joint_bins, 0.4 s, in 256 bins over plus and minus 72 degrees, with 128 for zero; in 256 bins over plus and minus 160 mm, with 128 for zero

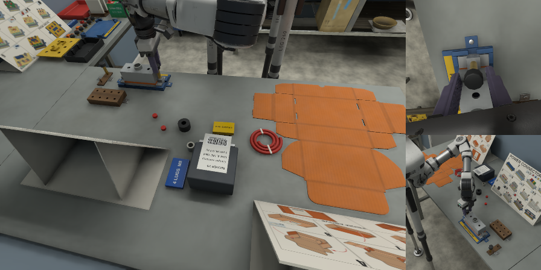R joints -2 108 83 129 71 84 -44, 389 -328 88, 0 0 -100, 99 10 0, 35. Torso joints 562. Base. Camera 996 -6 524, -57 -16 -81, -18 98 -7

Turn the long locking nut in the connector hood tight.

128 128 128 128 128 128 37 81 129 128 128 128
